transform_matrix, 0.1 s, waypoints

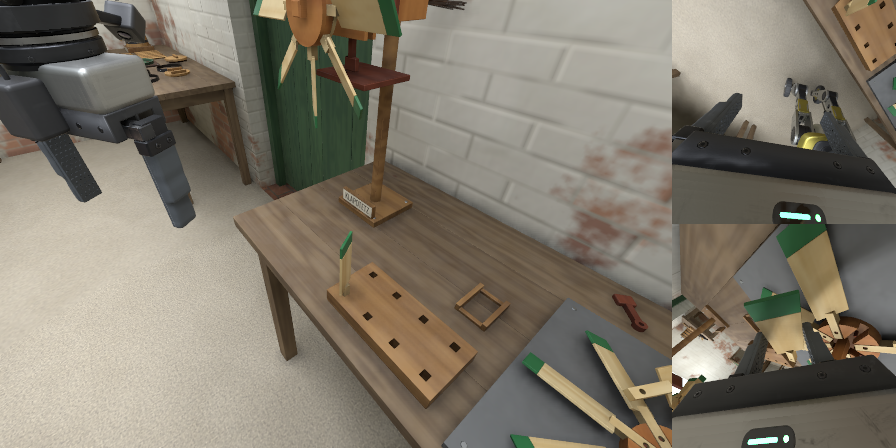R 466 -402 120, 29 58 -76, -66 -45 -60, 50. L 278 293 376, 0 0 -100, 0 -100 0, 110. Base. Camera 121 29 539, 73 26 -63, 34 -94 0
right matrix: 0.690 -0.662 0.292 0.466 -0.677 -0.450 0.582 -0.402 -0.255 -0.599 -0.759 0.120; gripper: 0.050
left matrix: 1.000 -0.001 0.001 0.278 -0.001 -1.000 0.000 0.293 0.001 0.000 -1.000 0.376; gripper: 0.110
base: 0.000 0.000 0.000

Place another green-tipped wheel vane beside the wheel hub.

right matrix: 0.474 -0.826 0.306 0.413 -0.802 -0.262 0.537 -0.490 -0.363 -0.500 -0.787 0.100; gripper: 0.040
